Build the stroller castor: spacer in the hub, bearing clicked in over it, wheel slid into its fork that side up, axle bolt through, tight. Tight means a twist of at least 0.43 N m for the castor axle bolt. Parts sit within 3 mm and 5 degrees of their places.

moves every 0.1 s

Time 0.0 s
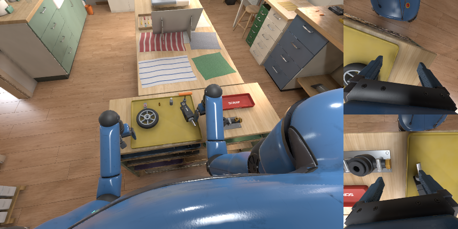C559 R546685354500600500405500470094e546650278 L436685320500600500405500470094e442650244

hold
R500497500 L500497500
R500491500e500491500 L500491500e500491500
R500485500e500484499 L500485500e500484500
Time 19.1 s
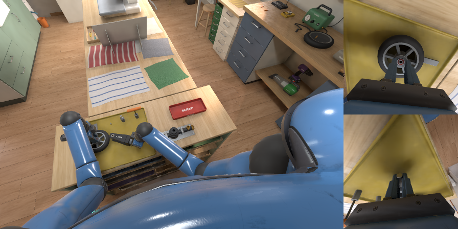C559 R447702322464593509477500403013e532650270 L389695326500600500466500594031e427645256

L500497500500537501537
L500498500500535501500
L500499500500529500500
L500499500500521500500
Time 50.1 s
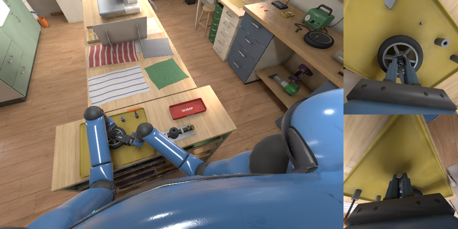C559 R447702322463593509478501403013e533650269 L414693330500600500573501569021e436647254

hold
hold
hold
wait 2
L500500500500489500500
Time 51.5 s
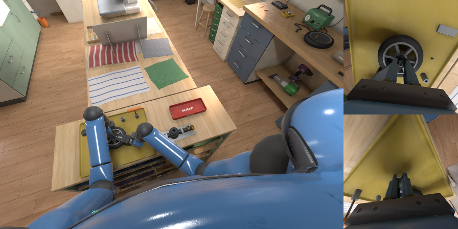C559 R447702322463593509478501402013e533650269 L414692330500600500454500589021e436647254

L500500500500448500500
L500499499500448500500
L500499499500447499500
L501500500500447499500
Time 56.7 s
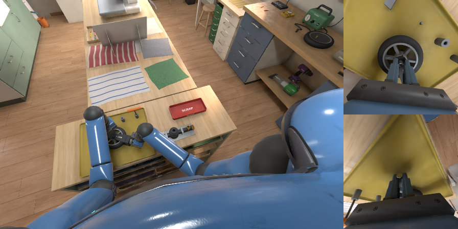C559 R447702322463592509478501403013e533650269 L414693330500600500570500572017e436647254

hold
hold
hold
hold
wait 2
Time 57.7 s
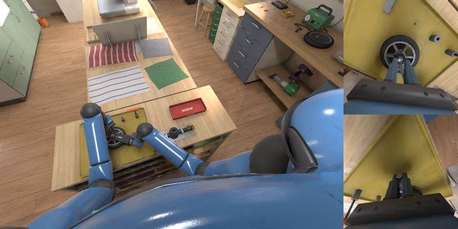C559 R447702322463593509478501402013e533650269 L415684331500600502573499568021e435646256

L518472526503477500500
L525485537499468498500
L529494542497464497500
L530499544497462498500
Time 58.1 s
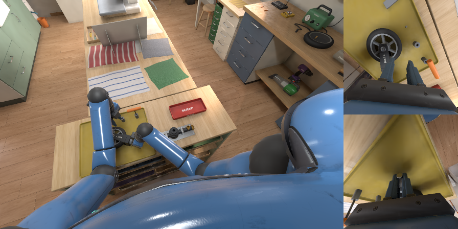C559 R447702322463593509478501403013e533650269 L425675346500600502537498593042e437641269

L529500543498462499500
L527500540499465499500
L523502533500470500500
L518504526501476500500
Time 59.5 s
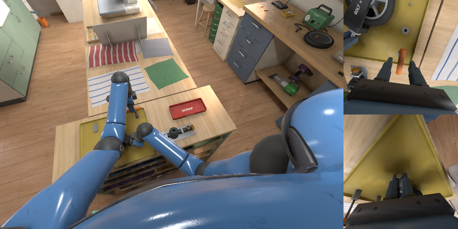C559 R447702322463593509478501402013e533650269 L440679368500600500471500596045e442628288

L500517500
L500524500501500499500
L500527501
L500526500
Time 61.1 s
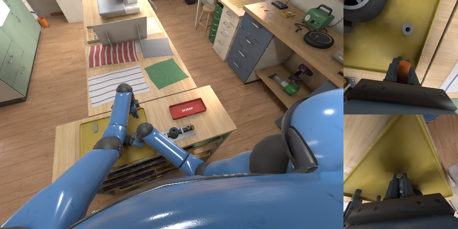C559 R447702322463593509478501402013e533650269 L440698368500600501470500595021e442627289

hold
L500492499
L500485499
L500477500
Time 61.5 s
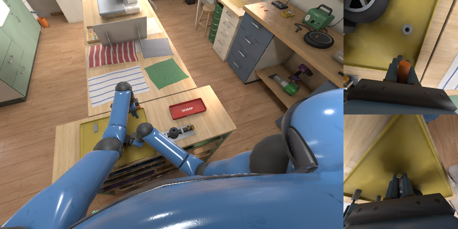C559 R447702322463593509478501402013e533650269 L440694368500600501470499595021e442628288

L499471499500497500500
L496471493500481500500
L492477487499464500500
L489487484499455499500
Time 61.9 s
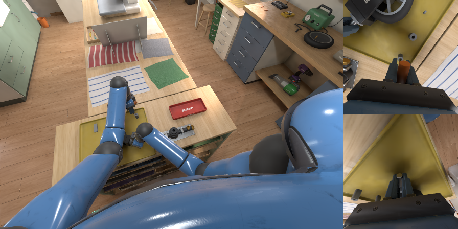C559 R447702322463593509478501402013e533650269 L438682365500600501437499578021e441631285

L488495483499451499500
L488499483499449500500
L489499483500449500500
L489499482500449500500
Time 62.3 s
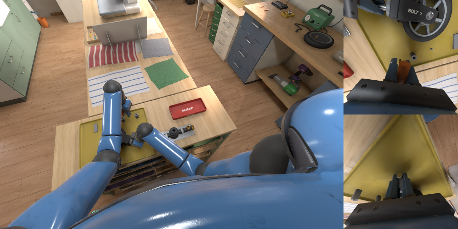C559 R447702322463593509478501402013e533650269 L433682357500600501401500511021e439635279

L488499482500449499500
L488499483500450499500
L489499483499449500500
L489498483499449500500
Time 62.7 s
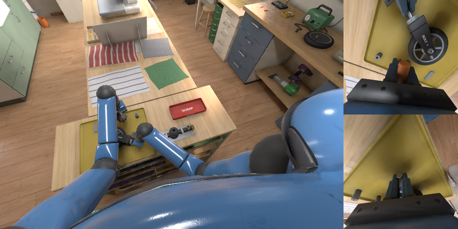C559 R447702322463593509478501402013e533650269 L427681349500600500422500438021e437639272

L489498483500449500500
L488499482500449499500
L488499483500449499500
L489499483499450500500
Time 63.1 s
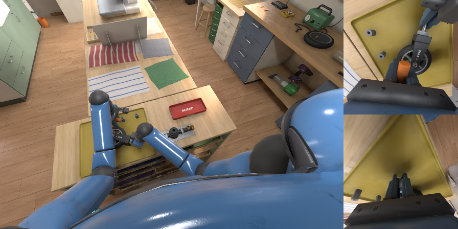C559 R447702322463593509478501402013e533650269 L422681342501600501488501401021e436642266

L489499483499450500500
L489498483501451500500
L489498483501453500500
L491499486501460500500
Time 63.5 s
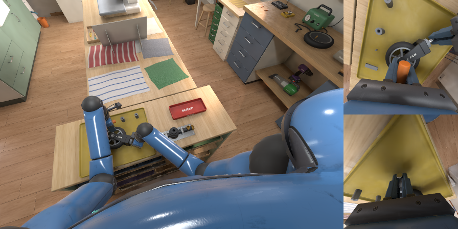C559 R447702322463593509478501402013e533650269 L418680335500600501551501414021e435645260

L493499489501468500500
L495499492501477500500
L497500495501485500500
L499499498501493500500
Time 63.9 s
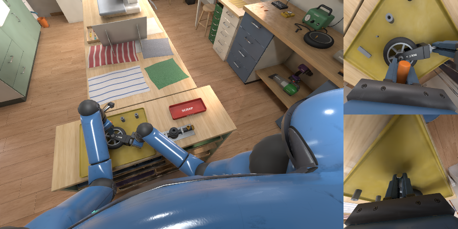C559 R447702322463593509478501402013e533650269 L415680331499600503580502440021e435646256

hold
L500500500
hold
hold
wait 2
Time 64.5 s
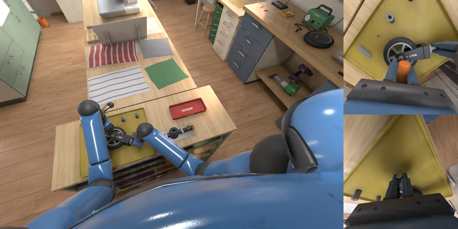C559 R447702322463593509478501402013e533650269 L415680331499600503580503440021e435646256

hold
hold
L500502499498499499500
L500504499497499499500
L500504500
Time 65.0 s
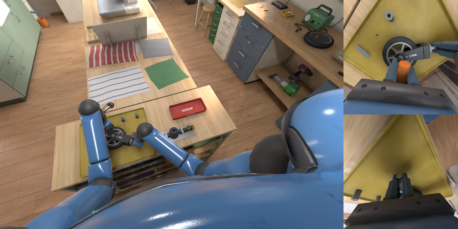C559 R447702322463593509478501402013e533650269 L415681331500600501581500441021e435646257

L501504500499500500500
L501505500
L500504500
L500502500
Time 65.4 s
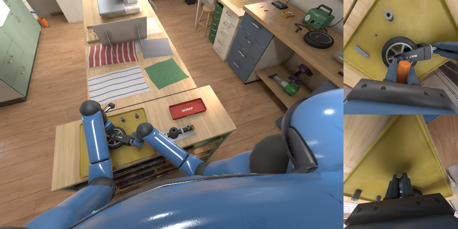C559 R447702322463593509478501402013e533650270 L415683331500600500581500441021e435646257

hold
hold
L501501500500511500500
L501501499500523500500
L501501498500535500500
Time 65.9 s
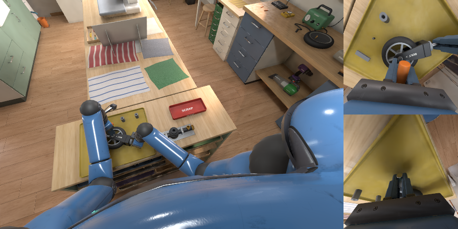C559 R447702322463593509478501403013e533650270 L415683331500600500569500428021e435646257

L501501497500545500500
L501501497500550500500
L501501497500550500500
L500501497500550500500
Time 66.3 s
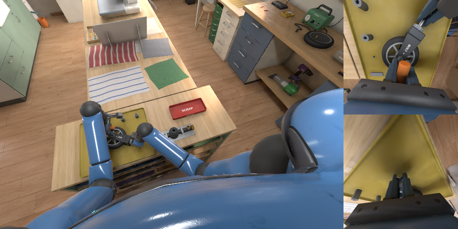C559 R447702322463593509478501403013e533650269 L416683330500600500504500400021e435647256

L500501497500550500500
L499501497500550500500
L499501497499550500500
L498501497499549500500
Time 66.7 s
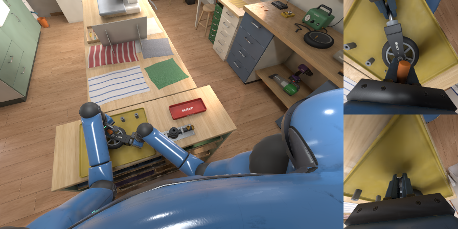C559 R447702322463593509478501403013e533650269 L415683329500600500434500425021e436647254

L498501498499550499500
L497501498499550500500
L497501499500550500500
L497501499500550500500
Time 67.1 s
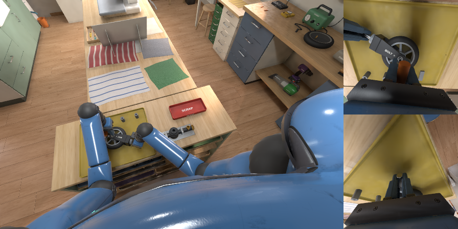C559 R447702322463593509478501402013e533650269 L414683328500600500402500482021e435647254

L497501500500549500500
L498501500499549500500
L498501501499550501500
L498501501500550501500
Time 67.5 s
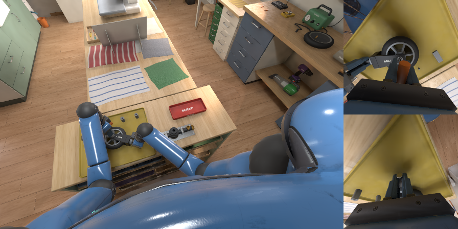C559 R447702322463592509478501402013e533650269 L413683329500600500422500563021e435647255

L498501502500548500500
L499501502500542500500
L499501501500535500500
L499501501500529500500
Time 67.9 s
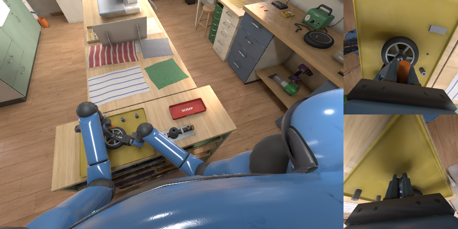C559 R447702322463593509478501402013e533650269 L412683330500600500476500597021e434646256

L499501501500526500500
L500501501500523501500
L500501501500520501500
L500501501500513500500
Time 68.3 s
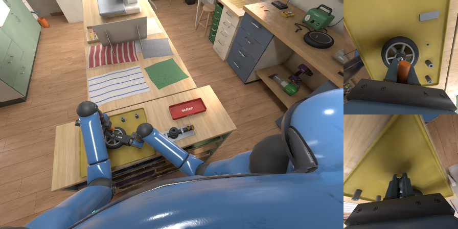C559 R447702322463592510477501403013e533650269 L412683330500600500508500600021e434646256

hold
hold
L499500499500497500500
L499500499500492500500
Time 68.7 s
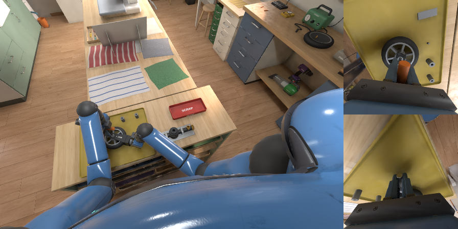C559 R447702322463592510477501403013e533650269 L412683330500600500509500600021e434646256

L500501499500490500500
L500500499500490500500
L500495499501493500500
L500489499502497501500
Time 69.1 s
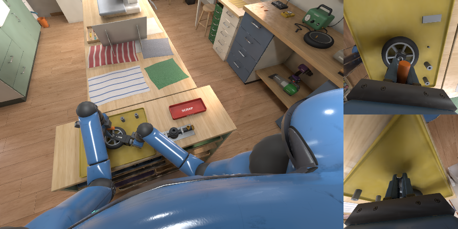C559 R447702322463592509478501402013e533650269 L412683330500600501497499600021e434646256

L500486499504499502500
L502486501505500502500
L508488510503498500500
L515492520501496499500
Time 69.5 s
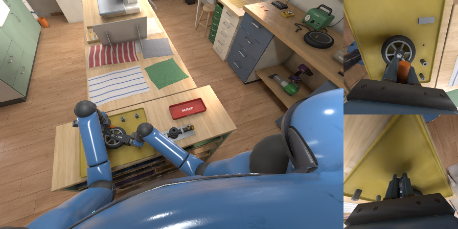C559 R447702322463592509478501403013e533650270 L414677331498600506494493600021e435646256

L521502532497494499500
L526510540494493498500
L528512542495492498500
L528513541498492499500
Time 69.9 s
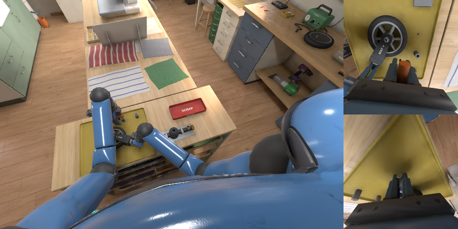C559 R447702322463592509478501402013e533650269 L425680347500600500484500599021e436640270

L528512538501493500500
L526511536501493500500
L522510531501494499500
L517508525501495499500
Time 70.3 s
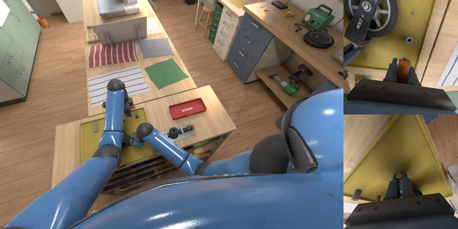C559 R447702322463592509478501403013e533650269 L436685363500600499474501597021e440632284

L512505518501496500500
L507503511
L504501504500499500500
L501500501
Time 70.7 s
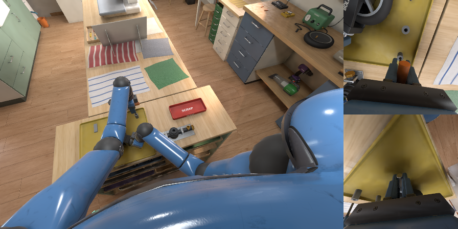C559 R447702322463593509478501402013e533650269 L440687368500600500470500595021e442628288

hold
hold
hold
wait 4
R499500500499500500525 L500503499
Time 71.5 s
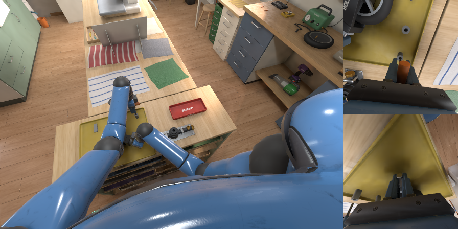C559 R447702322463593509478501402013e533650269 L440687368500600500470500595021e442628289

L500507499
L500515499501500500500
L499522500
L499521500
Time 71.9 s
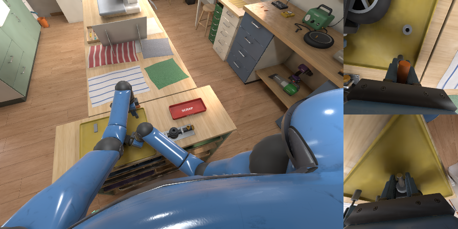C559 R447702322463593509478500402034e533650270 L440695368500600500470500595021e442628288

L500515500500500500523
L500508500
L500503500
hold
